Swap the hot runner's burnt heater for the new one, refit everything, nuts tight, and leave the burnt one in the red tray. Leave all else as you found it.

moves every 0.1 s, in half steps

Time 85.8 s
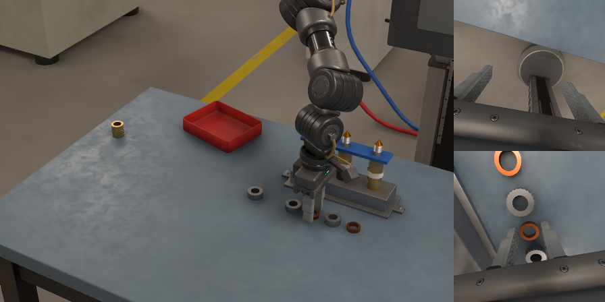C534 R545751564500600500450500413043e543656621 L662688590500600500411500545110e721607573

hold
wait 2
R501488503
R501472503
R499450502498500499503
R500432504
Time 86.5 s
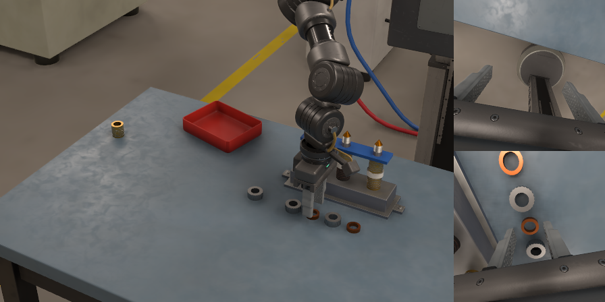C534 R545746564500600499450499413044e542652622 L662688590500600500411500545110e721607573

R501412513
R501400520
R503396528
R505398537
R505402548503498499500
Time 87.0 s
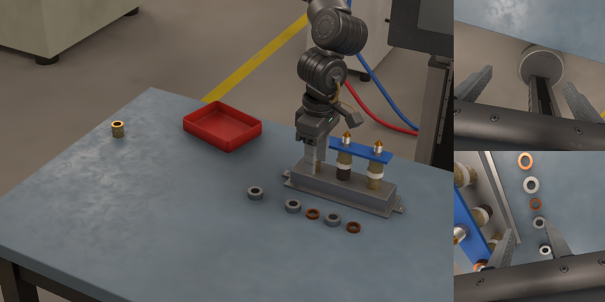C534 R545720570500600499450499413047e537634630 L662688590500600500411500545110e722607573

R504408557
R503422562e476434556
R505436563500500500500e479436558
R505460558
R503484550
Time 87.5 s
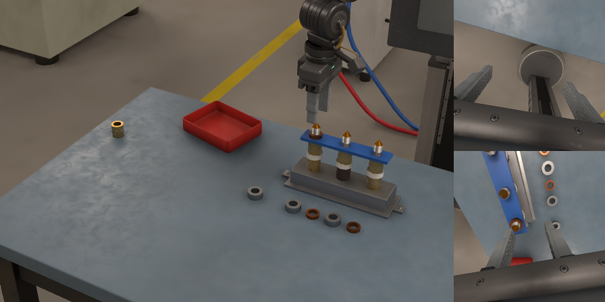C534 R547702585500600499451499413047e531618644 L662688590500600500411500545110e722607573

R504512538
R502534530
R501558520
R501570513
R502566508
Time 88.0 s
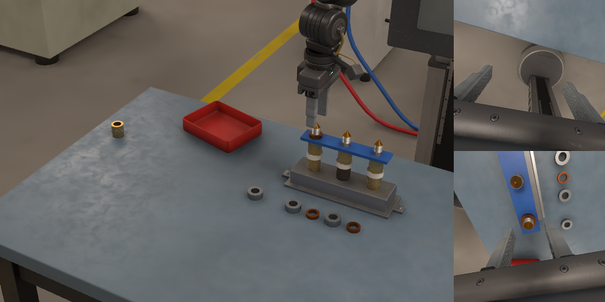C534 R547710592500600499451499413047e524623647 L662688590500600500411500545110e722607573

R501550503500498500500
R500530500
R500516500
hold
hold
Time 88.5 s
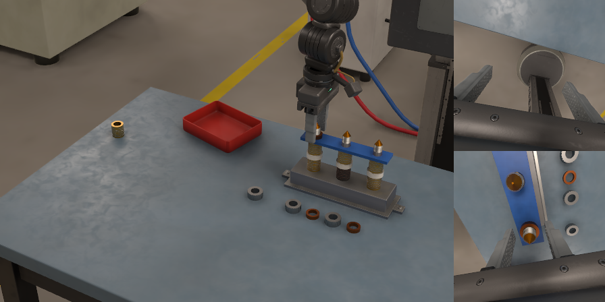C534 R547720593500600500452500413047e523628645 L662688590500600500411500545110e722607573

R500498500500500500475
hold
hold
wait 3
R500500500500500500492
hold
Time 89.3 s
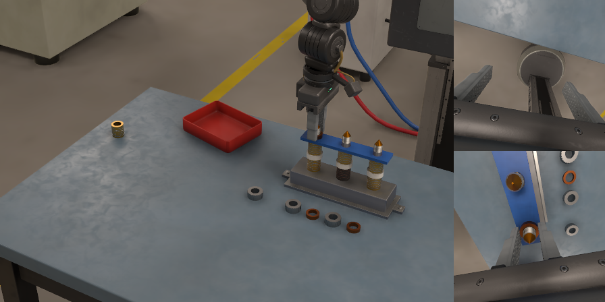C534 R547720593500600500452500413028e523628645 L662688590500600500411500545110e722607573

hold
R500488500
R500472500
R502452501
R501440503
R498440499
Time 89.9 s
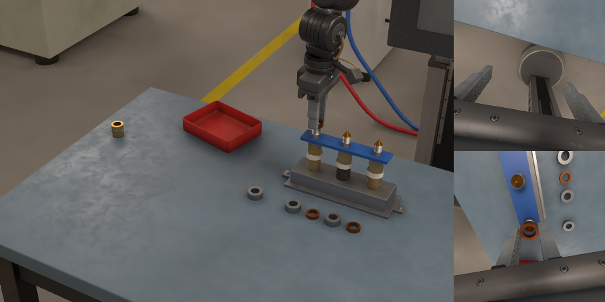C534 R547711593500600499452500413028e524623647 L662688590500600500411500545110e722607573

R493454496
R481474485
R467490474500502500500
R451510461
R439528454
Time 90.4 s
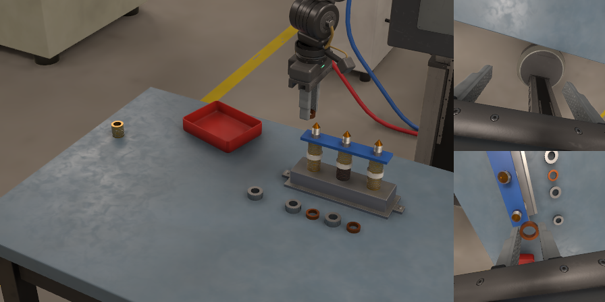C534 R541705588500600500451500413028e526621646 L662688590500600500411500545110e722607573

R438544453
R443558456500502500500
R453576462
R462592471499502502500
R475602479
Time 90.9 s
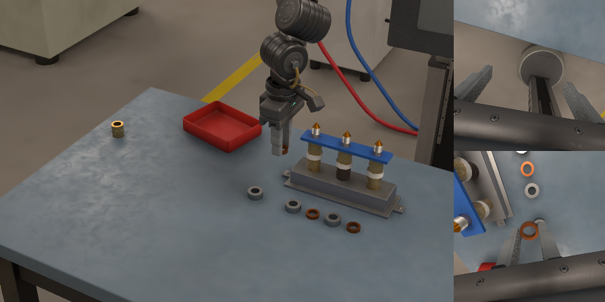C534 R527722577500600500450501414028e528634637 L662688590500600500411500545110e722607573

R484606487e490582479
R492602495e488580485
R497594498500502500500
R500572500
R502552501
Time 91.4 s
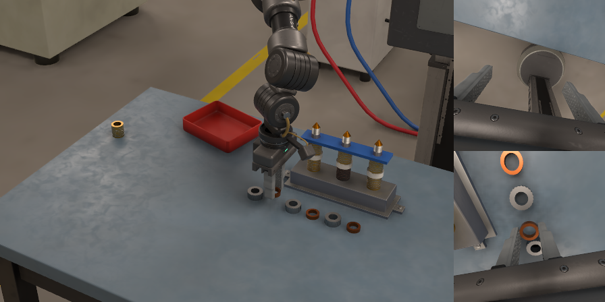C534 R525747575500600501449501414028e527652632 L662688590500600500411500545110e721607573

R500528500
R500516500
hold
R502502501498500499516
hold
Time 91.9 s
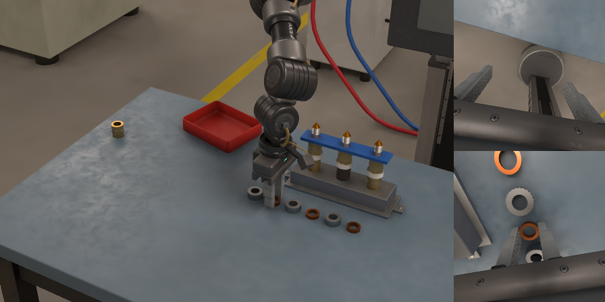C534 R525751575500600500449500414028e527655632 L662688590500600500411500545110e721607573

hold
hold
hold
hold
R500486500501500503511
R500468500
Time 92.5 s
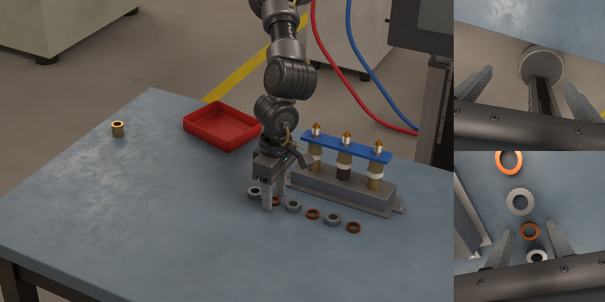C534 R525750575500600500449500414055e527655632 L662688590500600500411500545110e721607573

R500444500500500500500
R502424501
R506404502
R514392504
R526390507500498500500
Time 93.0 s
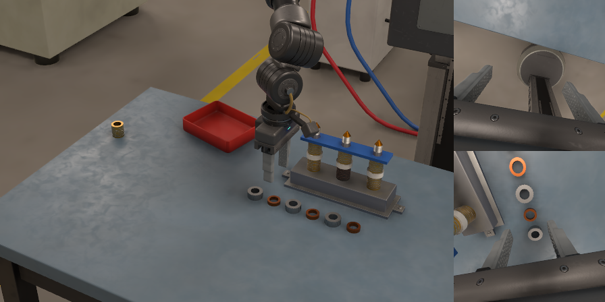C534 R526729575500600499449500414055e527641635 L662688590500600500411500545110e721607573

R540394509
R555406514
R570414517e526430515
R582430520503498499500e531434515
R586446522e531444511
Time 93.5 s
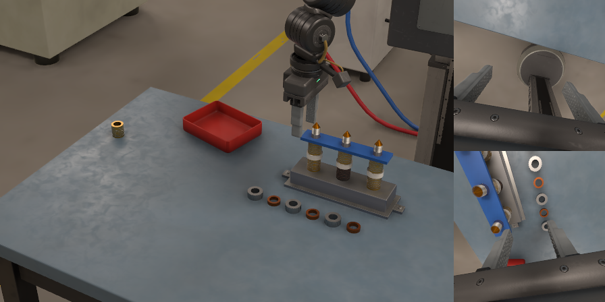C534 R539707578500600499450499414055e532623640 L662688590500600500411500545110e721607573

R585468519e527458506
R572490518e518476502
R558518514500498500500
R546540510
R532564506
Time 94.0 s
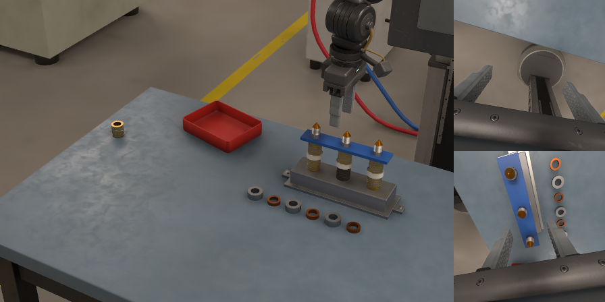C534 R559705583499600500451499413055e536618639 L662688590500600500411500545110e721607573

R521578504
R512572503
R503554502e487544487
R502534501e490530493
R500518500
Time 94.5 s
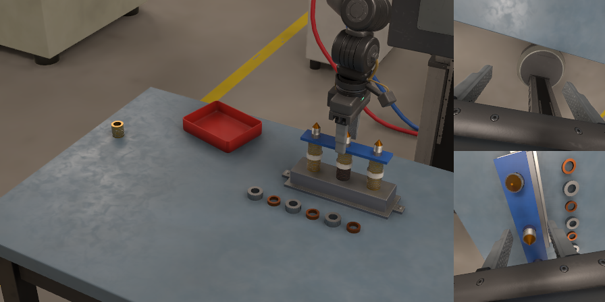C534 R563721584500600500451500413055e534629634 L662688590500600500411500545110e722607573

R500506500
hold
R500500500500500500475
hold
hold
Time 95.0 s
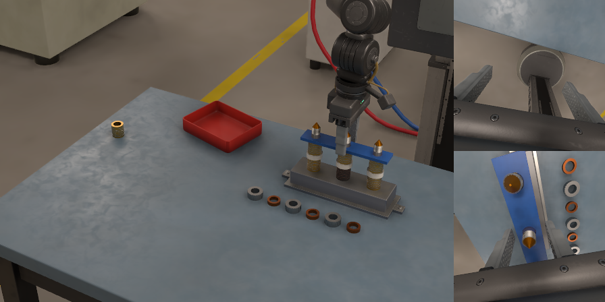C534 R562722584499600500451500413042e534630634 L662688590500600500411500545110e722607573

hold
hold
hold
R499500502500500500492
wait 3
R500486500
R500472500
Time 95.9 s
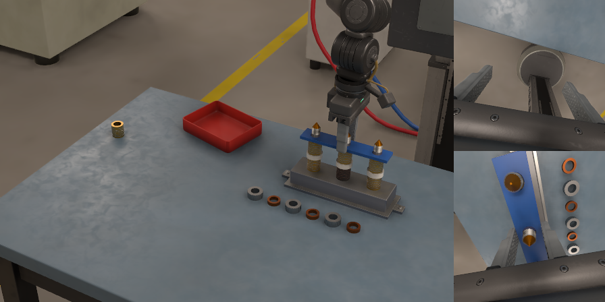C534 R562720584500600500451500413037e534629635 L662688590500600500411500545110e722607573

R500450500
R502436501
R503434502
R504444505
R507464514
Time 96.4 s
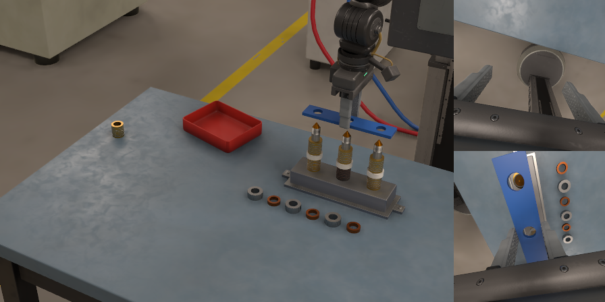C534 R563705585499600500451499413037e536621638 L662688590500600500411500545110e722607573

R515484529
R525506547
R531522558
R535540563
R533556559
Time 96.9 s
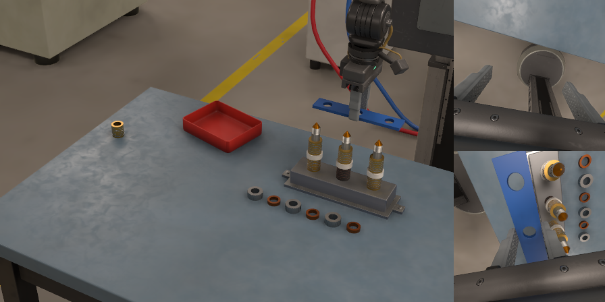C534 R570711598499600499451499413037e531621641 L662688590500600500411500545110e722607573

R528574549e484538487
R523592539501500498500e491552477
R516602527
R510606518
R505600510
